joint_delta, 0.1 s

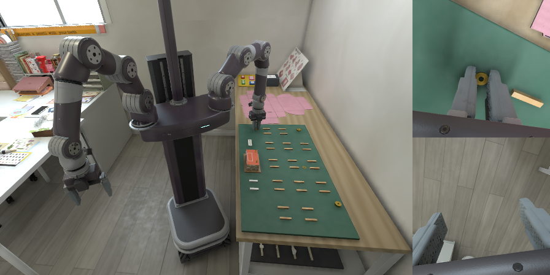R joints 38 18 26 104 0 32 -38, 340 -410 1034, 0 0 -100, 0 100 0, 94. L joints 114 52 29 99 -7 0 -117, -72 485 824, 0 0 -100, 18 98 0, 17. Torso joints 804. Base. Camera 931 -165 1621, -77 23 -59, 33 94 -5

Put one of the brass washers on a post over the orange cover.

R500489524484500504500500 L496488475540502497502494 T501 B500500500
